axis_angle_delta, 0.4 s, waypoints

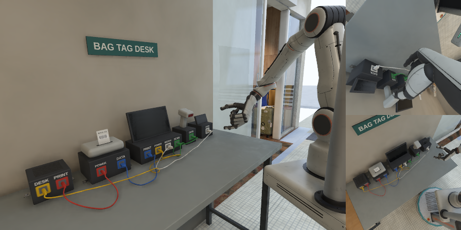R 589 122 1010, 57 78 -26, -52 10 -85, 66, tips 22 8 177, 22 129 178, 9 62 105, -14 57 93, -31 56 84. Base. Camera -395 681 1268, 95 -23 -20, -24 -97 -5

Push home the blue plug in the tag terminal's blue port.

position: -1.3 2.9 -0.5; rotation: 0.22 0.38 -0.90 30.5; gripper: 4.0; thumb: 0.0 1.7 -0.9; index: 0.0 -2.1 -1.2; middle: 0.0 0.0 0.0; ring: 0.0 0.0 0.0; little: 0.0 0.0 0.0
base: 0.0 0.0 0.0
